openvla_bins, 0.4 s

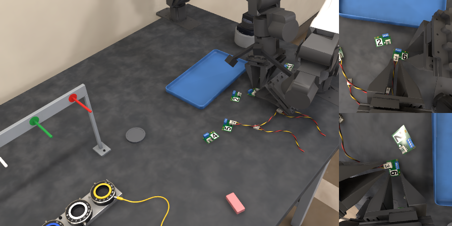R 257 -78 983, 18 84 52, -67 -28 69, 24. L 254 -59 947, -31 39 87, 72 -51 48, 18. Camera 652, -5 -72 -69

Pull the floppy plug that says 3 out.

128 128 128 128 128 128 47 128 130 130 129 128 128 60
